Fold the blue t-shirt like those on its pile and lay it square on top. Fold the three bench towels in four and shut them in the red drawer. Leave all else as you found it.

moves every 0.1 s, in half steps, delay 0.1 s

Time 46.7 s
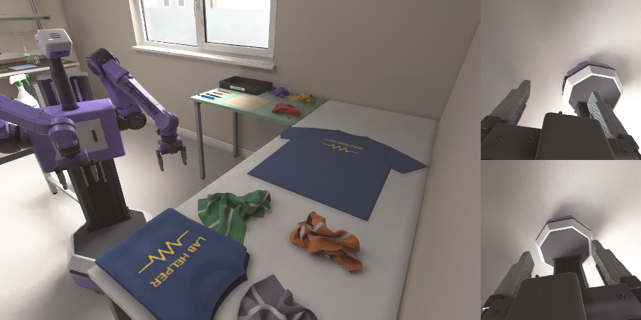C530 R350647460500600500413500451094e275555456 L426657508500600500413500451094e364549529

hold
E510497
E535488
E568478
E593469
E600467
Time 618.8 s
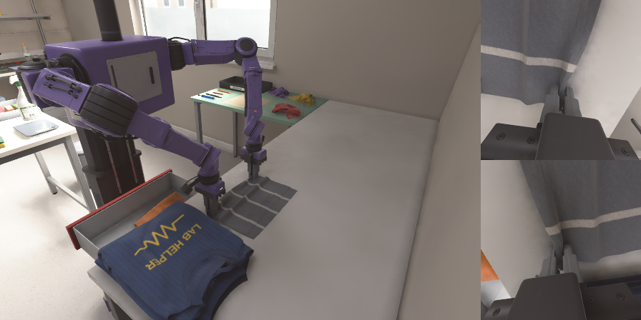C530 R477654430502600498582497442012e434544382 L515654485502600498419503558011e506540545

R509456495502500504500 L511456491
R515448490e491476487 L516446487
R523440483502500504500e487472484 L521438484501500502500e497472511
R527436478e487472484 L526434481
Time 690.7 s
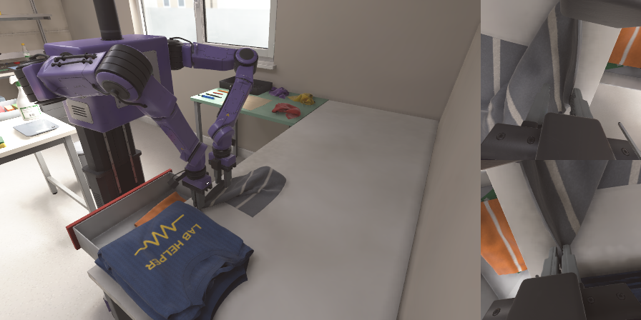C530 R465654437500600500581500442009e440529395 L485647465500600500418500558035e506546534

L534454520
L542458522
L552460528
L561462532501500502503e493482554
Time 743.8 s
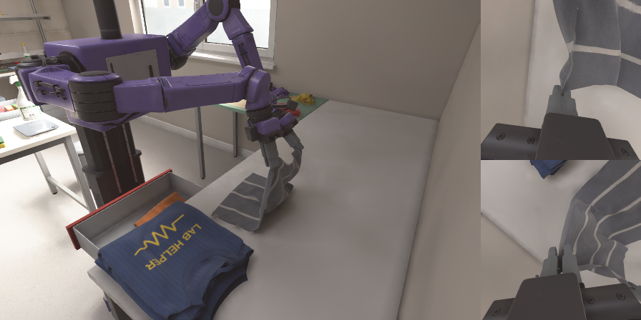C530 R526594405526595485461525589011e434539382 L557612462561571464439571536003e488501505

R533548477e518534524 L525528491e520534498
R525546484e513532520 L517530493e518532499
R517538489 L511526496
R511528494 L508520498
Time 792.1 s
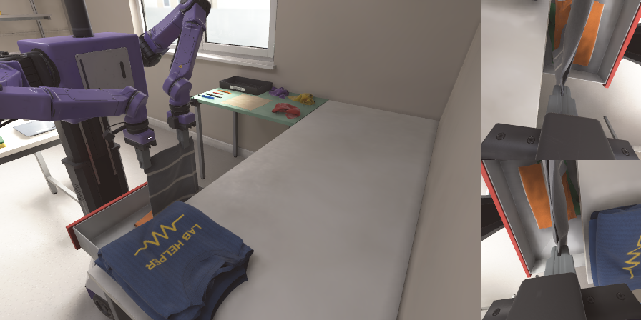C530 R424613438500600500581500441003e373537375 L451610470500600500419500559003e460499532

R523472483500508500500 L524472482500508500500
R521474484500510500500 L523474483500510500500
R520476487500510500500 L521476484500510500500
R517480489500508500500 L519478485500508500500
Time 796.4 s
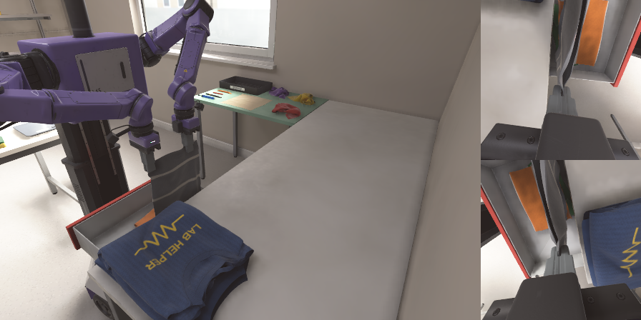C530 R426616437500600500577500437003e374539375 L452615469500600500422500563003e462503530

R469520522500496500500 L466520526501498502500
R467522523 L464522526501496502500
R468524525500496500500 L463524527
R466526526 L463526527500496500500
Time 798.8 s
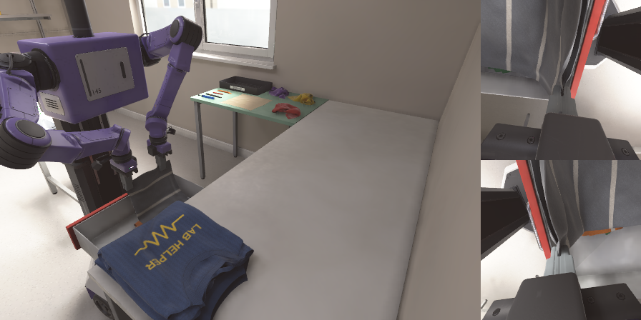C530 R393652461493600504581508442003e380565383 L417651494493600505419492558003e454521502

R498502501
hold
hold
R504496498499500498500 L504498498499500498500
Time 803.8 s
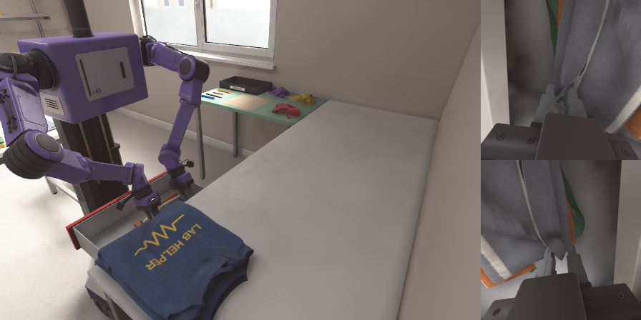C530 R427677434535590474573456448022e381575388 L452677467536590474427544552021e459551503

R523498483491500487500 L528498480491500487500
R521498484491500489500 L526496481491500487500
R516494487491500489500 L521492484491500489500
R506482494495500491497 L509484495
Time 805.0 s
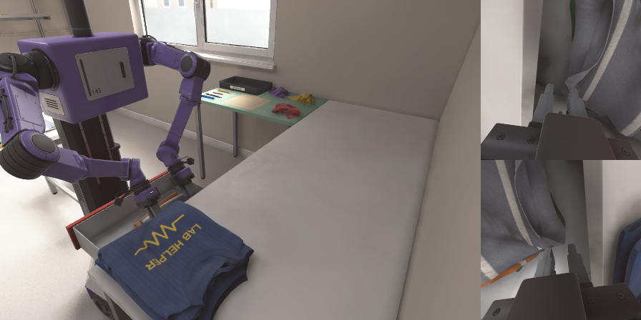C530 R429670432544584468568446451024e380574387 L455669465544584468432554549024e460548504

hold
hold
L498498501
R495492503501500502500 L496492505501500502500
R489484506505500504503 L492484511505500504503
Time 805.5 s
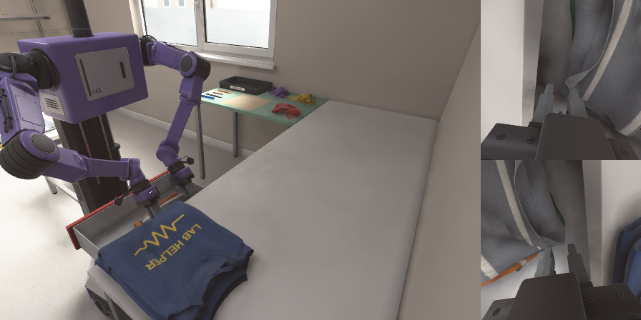C530 R429669432544584468568446451024e379574386 L454669465544584468432554549024e460547504

R482470508508500510500 L487470518508500510500
R474460510509500513504 L480458522509500513500
R466448512511500517500 L473448531511500517500
R460442515513500520500e477464471 L468442533513500520504
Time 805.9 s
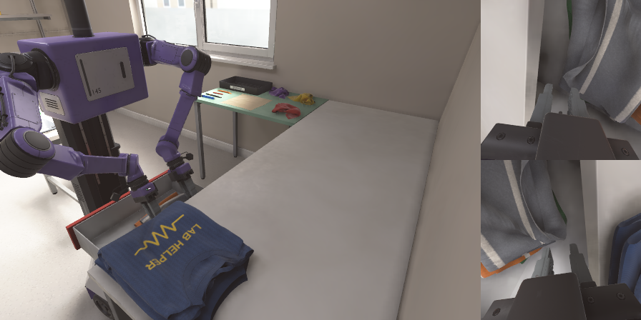C530 R426664433539588472571452449029e378569383 L452664468539588472429548551027e461539505

R459436516514500522500 L470438537516500521500
R459436516514500522504 L469438535516500521500
R462440514514500517500 L471442534514500517500
R467448514511500517500 L473448531511500517500
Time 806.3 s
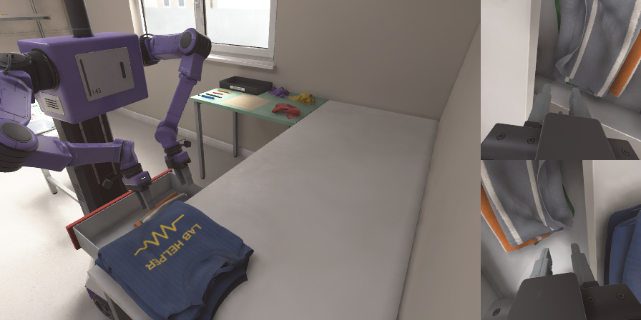C530 R418653436528594480577466446033e374561378 L446653474528594480424534555031e460524508

R474460510509500513500 L480458525509500513500
R482472508506500511500 L486470517508500510503
R490484503 L491484509506500506500
R496494502502500504500
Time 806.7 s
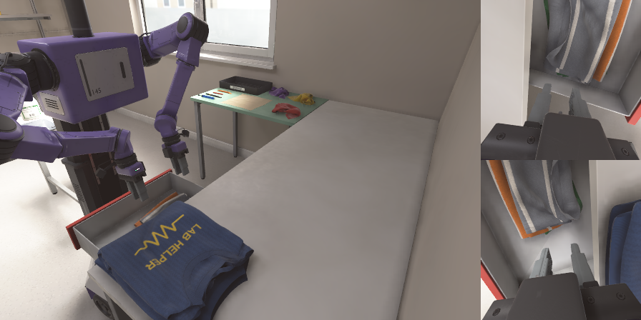C530 R414646438521597485579475444033e372557376 L443646478521597485421525556034e459516510

hold
R500500500
hold
hold
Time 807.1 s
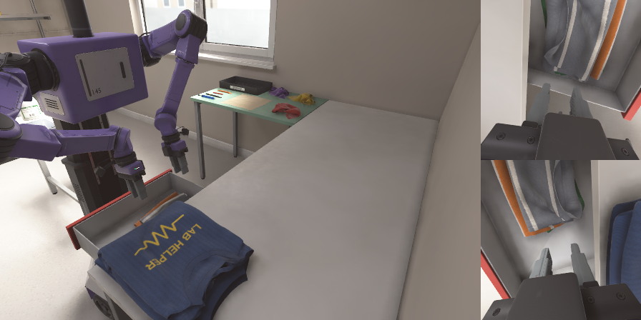C530 R413645438520597486579476444033e372557376 L442645479520597486421524557034e458516510

hold
R506504506 L507496508
R511508512499500498493 L514492517
R517514523498500496500e528518517 L525486532
R524518530498500496486e534526525 L530482543500500500503
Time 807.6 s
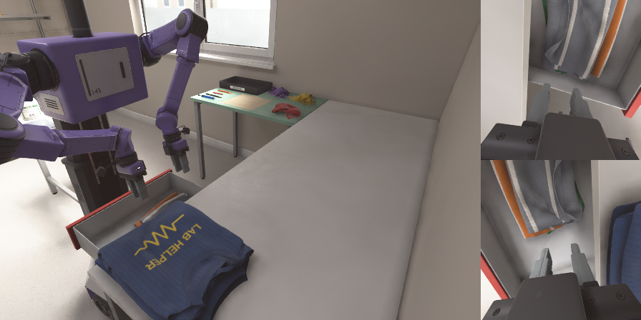C530 R415646440520597485579475444033e375558377 L444644481520597486421524557034e459514512

R528522539497500495500e543532533 L539476554
R533526543497500495480e549532539 L542472559
R533528548497500495500e552532544 L546472563
R535530547497500495500e547536547 L546472564500500500503
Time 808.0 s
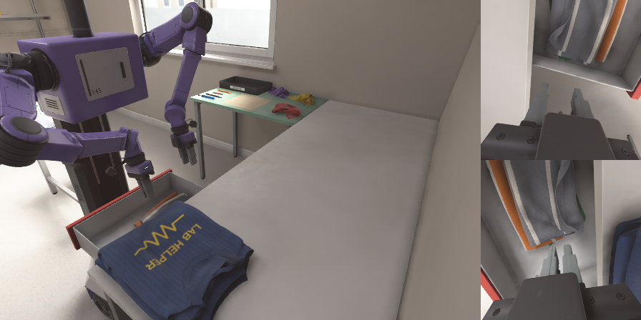C530 R420651447523596484578472444011e383564384 L452639491520597486421524557037e462509523

R531536540494500494500 L545472562
R526546531496500493497 L543472558501500502500
R521554521496500493500 L541472553
R519560517496500493500 L539472549504498503503
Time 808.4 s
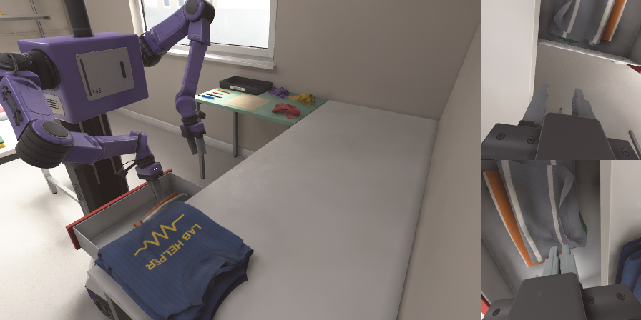C530 R426659453526594481577467445007e389570391 L459634502519597486421523557040e463502535

R517562514496500493500e510540535 L539472547504498503500
R517562514496500493500e508540535 L541474546
R515556510497500495500e503536530 L532480537501500502500
R513548507497500495503 L522486527
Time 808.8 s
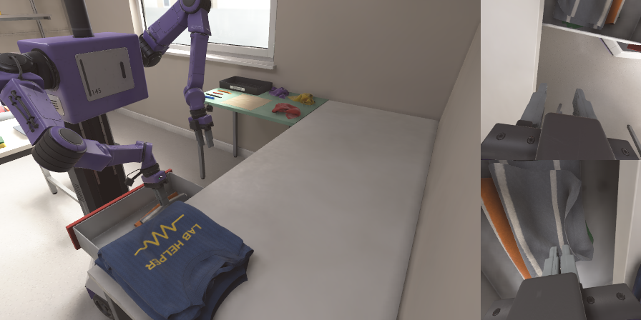C530 R429670456530593478575463446007e391577398 L466630510517598487420522556043e459495540

R512542500497498495503 L510492515
R509538495497498495500 L506498506503500501500
R512530489497500495500
R517520486497500495500
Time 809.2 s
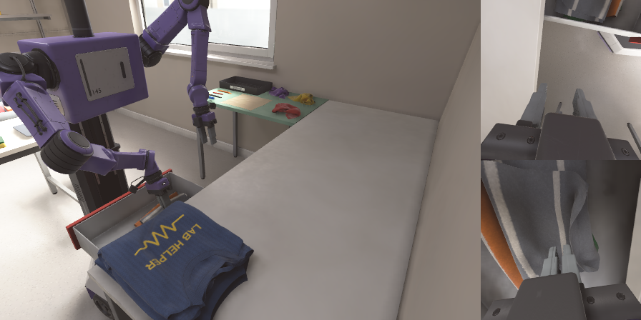C530 R431677455533591477575460447010e391580401 L468629512517598488420521557043e457494540

R524512482496500493500
R528506480494500494503
R531502478493500492503e497502499
R531500478493500492494
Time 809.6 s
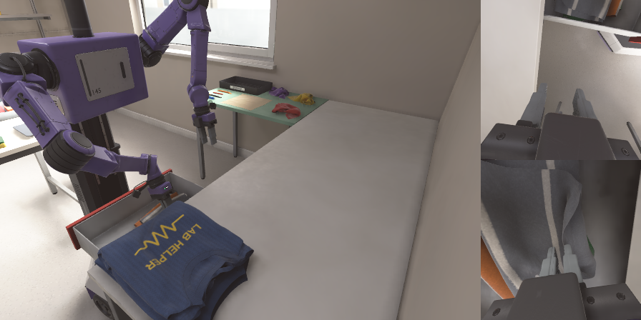C530 R436678451537589473572454448013e392580402 L468629512517598488420521557043e457494540

R530500476495500491500
R530500476495500491500
R532500475495500491500
R531500478494500494500
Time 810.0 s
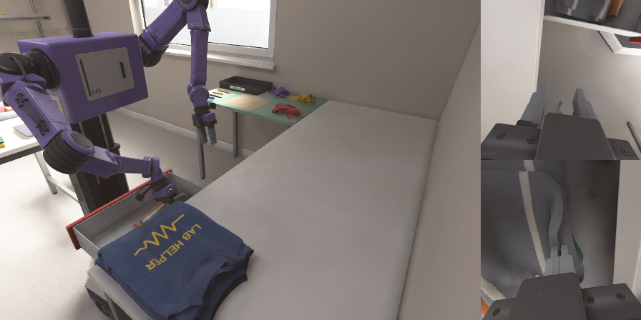C530 R441679448541586471570450450003e392580402 L468629512517598488420521557043e457494540

R530498479494500494500
R524494482494500494500
R507480492497500495500
R490466503
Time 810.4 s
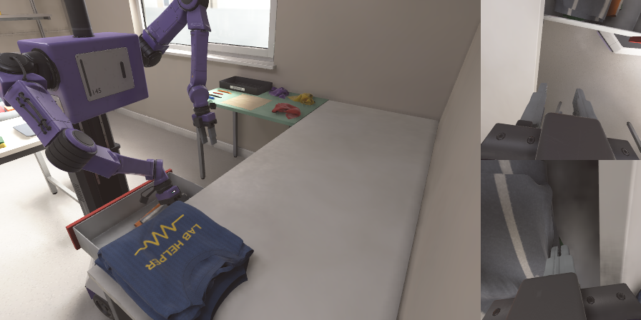C530 R445677445544584468568446451003e393579403 L468629512517598488420521557043e457494540

R479456512e491488480
R476454515500500500506e491488480
R466450517504500507500e488484475
R453444519509500513507
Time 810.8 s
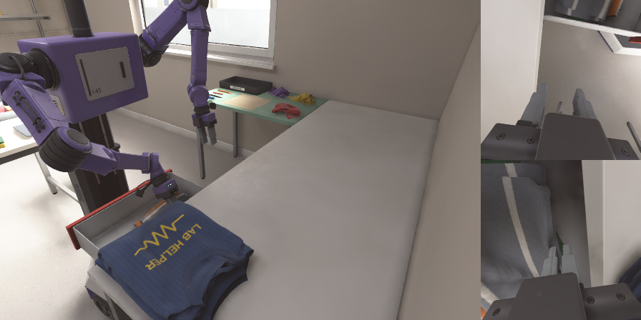C530 R441669447544584469569447451009e392576399 L468629512517598488420521557043e458494540

R444440519512500518500
R438438520514500522507
R436436521514500522500
R436436521515500524505e483468466
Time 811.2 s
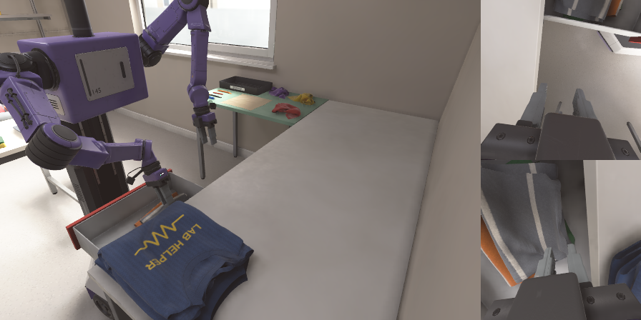C530 R430658451533591477574459447023e389570392 L468629512517598488420521557043e458494540

R443440520514500522500
R450448516512500518500
R459460513510500515500
R471470509508500510500
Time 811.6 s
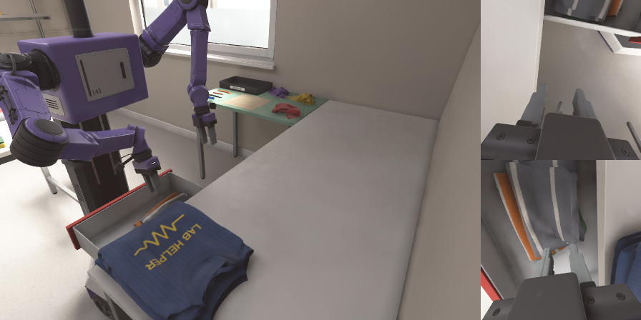C530 R420648454522596485579473444028e387565387 L468629512517598488420521557043e457494540

R483484507
R494494501502502504503
R498500501
R500500500
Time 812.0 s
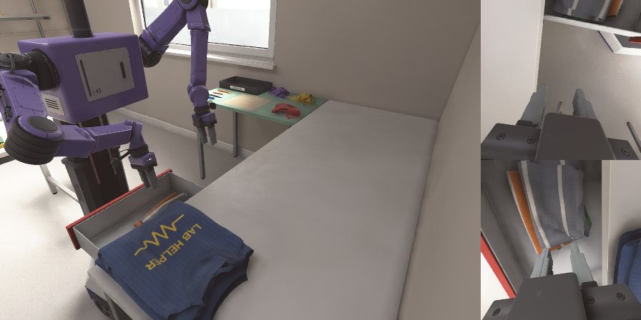C530 R419646454520597486579476443031e386564386 L468629512517598488420521557043e457494540

hold
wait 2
R489500506499500498500
R477500513e498512505
R458502523498498496500e500518509
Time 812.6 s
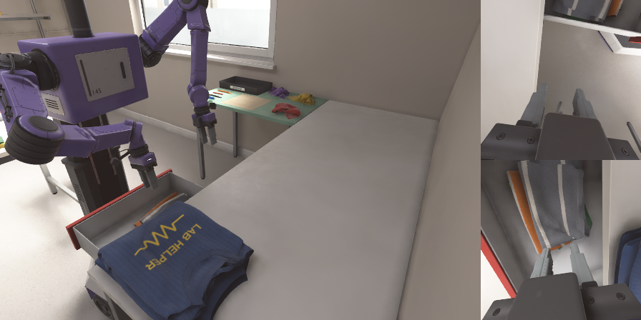C530 R417646455520597486579475443031e387564387 L468629512517598488420521557043e457494540

R445502528495500496500e503526514
R431506536494500494500
R425508539494500494500
R424510540496500493500e512542534
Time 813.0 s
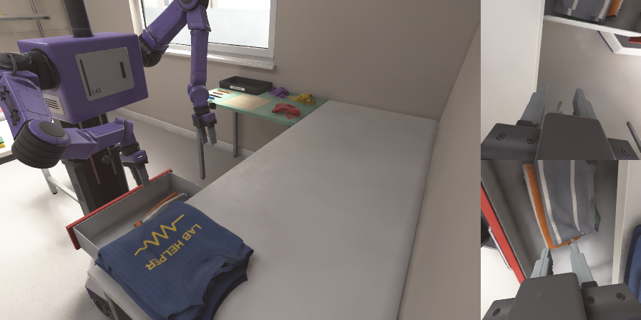C530 R406647461523596483578471444031e388569390 L468629512517598488420521557043e457494540

R424512540496500493500e510548538
R425514539494500494500e505554543
R426516536493500492500e504556548
R428518535493500492500e498560551
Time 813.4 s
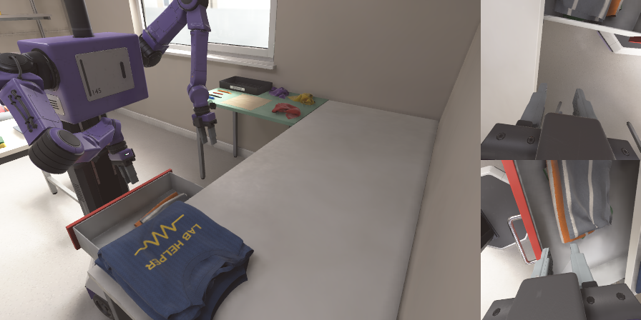C530 R393650468528594480577466445031e389578398 L468629512517598488420521557043e458494540

R431522536493500492500e493564554
R432526535493500492500e485564556
R436532533493500492500e477562554
R446534527495500491500
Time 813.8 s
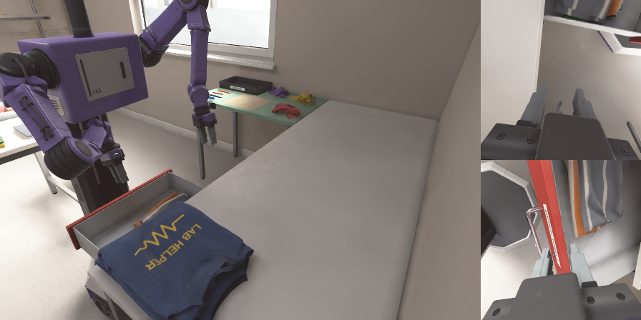C530 R381654474533592476574460447031e387590407 L468629512517598488420521557043e457494540

R460536522495500491500
R472540515496500493500
R481544511
R486548508497500499500
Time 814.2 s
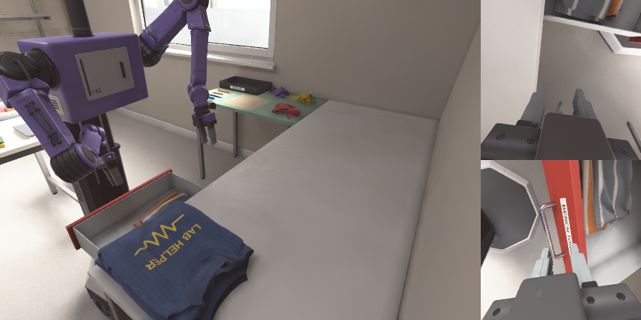C530 R375661477537589474572455448031e384596414 L468629512517598488420521557043e458494540

R490548508499500498500
R492548507499500498500
R495544503499500498500
R496536502e496510514
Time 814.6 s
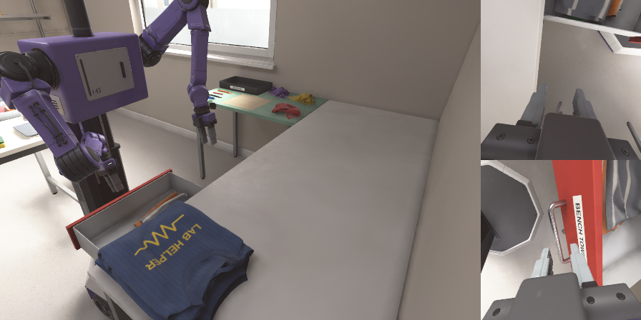C530 R373670478538588473572453448031e384598419 L468629512517598488420521557043e458494540

R498526501
R498516501500500500500
hold
hold
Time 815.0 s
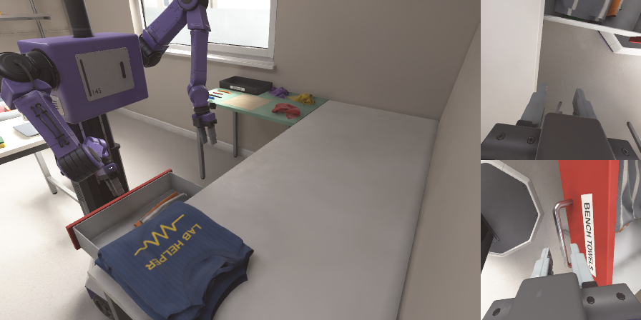C530 R373674478538588472572453449031e383599420 L468629512517598488420521557043e457494540

hold
R502502499
R505508497
R507514496
R510520492
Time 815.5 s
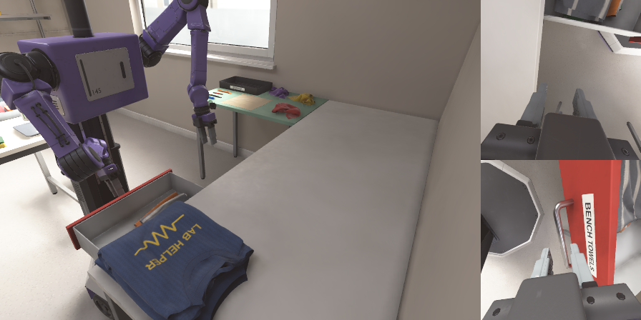C530 R374675478538588472572453448031e384599420 L468629512517598488420521557043e457494540

R511526491
R513530491
R513532491
R515532490
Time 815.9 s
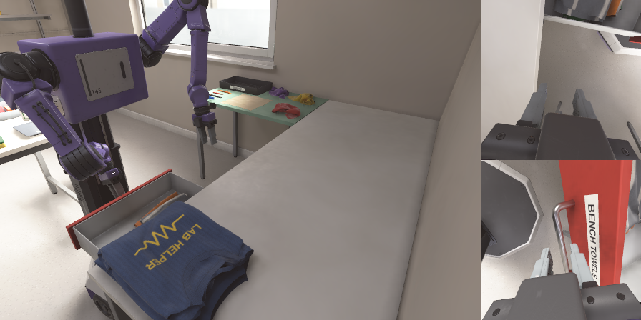C530 R376680476538588472572453448031e386598421 L468629512517598488420521557043e457494540

R515532490
R515530490
R513528491
R511526491
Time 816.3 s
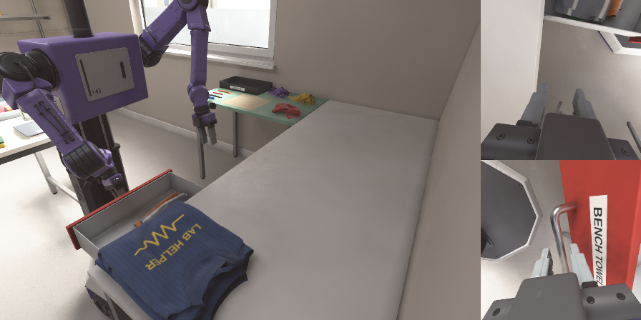C530 R379686474538588472572453449031e387597422 L468629512517598488420521557043e457494540

R508520493
R506514494
hold
hold
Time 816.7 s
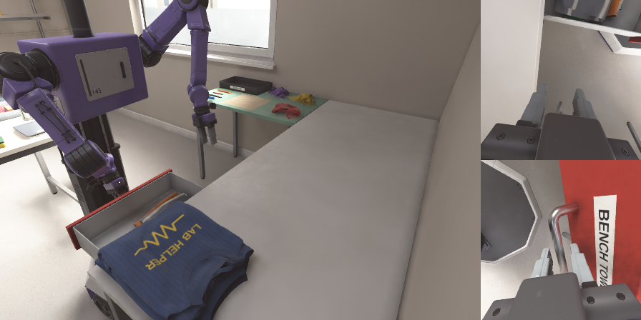C530 R380688473538588472572453448031e388597422 L468629512517598488420521557043e457494540

hold
R500500500500500500489
hold
hold
hold
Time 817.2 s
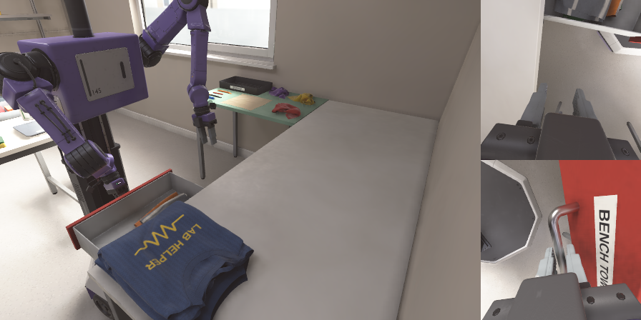C530 R380688473538588472572453448020e388597422 L468629512517598488420521557043e457494540

R498500501500500500490
hold
hold
R496502502500500500494
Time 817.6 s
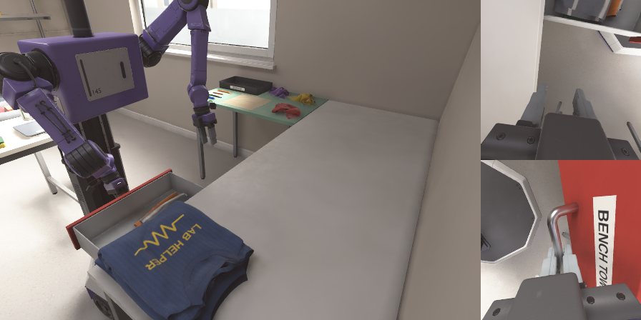C530 R380688473538588472572453449012e388597422 L468629512517598488420521557043e457494540

R498502501500500500494
R496502502500500500494
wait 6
R504502498
R511502491
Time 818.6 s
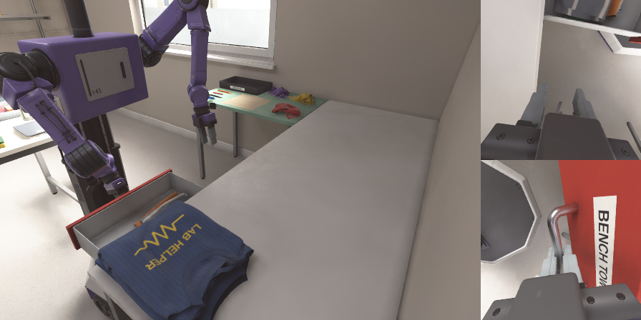C530 R380688473538588472572453449012e388597422 L468629512517598488420521557043e457494540

R523500483e506488485
R537500473499500498500e511482478
R554500461497500495500 L501500497
R562500455
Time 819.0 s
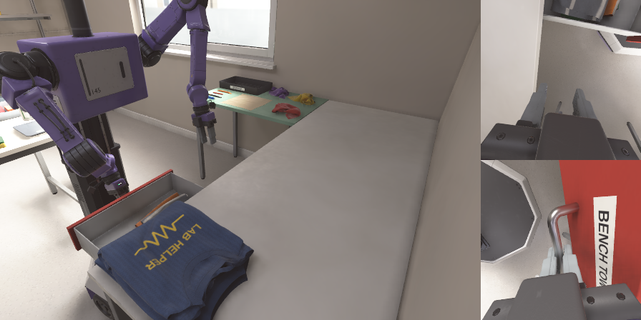C530 R383688471538589473572454449012e389594420 L467629512517598488420521557043e457494540

R563500454
R563500454496500493500
R562500455
R562500455496502493500
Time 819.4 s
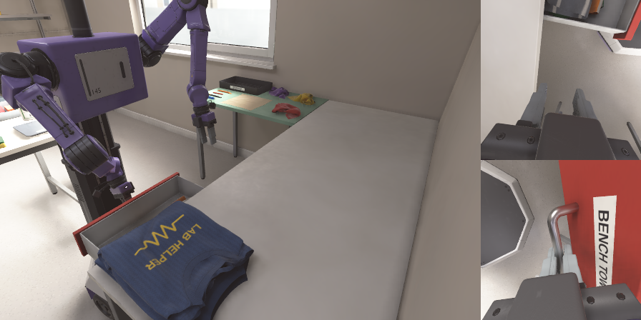C530 R393688464539588472572452449012e393589416 L467629512517598488420521557043e457494540

R562500455494502494500e512476480
R562500455e510478481
R563500456494502494500
R561500457
